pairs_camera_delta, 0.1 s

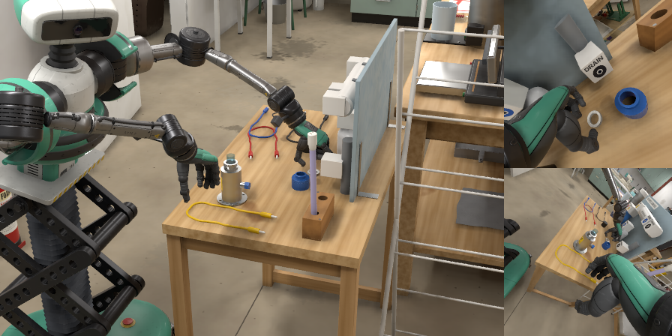R -136 51 1724, 2 89 46, 44 -42 80, 59, tips 15 10 124, 21 84 125, 4 84 125, -12 85 122, -27 84 111. L 181 -3 2109, 2 89 45, -94 -13 30, 31, tips 16 -14 113, 16 -78 108, 6 -44 74, -10 -40 66, -22 -39 59. Base. Camera 1760, -2 -89 -46

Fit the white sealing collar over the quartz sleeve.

R: position x=+0 y=+0 z=+0 grip=-1 thumb thumb_x=+0 thumb_y=+0 thumb_z=+0 index index_x=+0 index_y=+0 index_z=+0 middle middle_x=+0 middle_y=+0 middle_z=+0 ring ring_x=+0 ring_y=+0 ring_z=+0 little little_x=-1 little_y=+4 little_z=-1 | L: position x=+0 y=+2 z=+1 thumb thumb_x=+0 thumb_y=+1 thumb_z=-1 index index_x=+0 index_y=+1 index_z=-1 middle middle_x=+0 middle_y=+1 middle_z=+0 ring ring_x=+0 ring_y=+0 ring_z=+1 little little_x=+0 little_y=+0 little_z=+0 | base forward=+0 left=+0 turn_left=+0.0
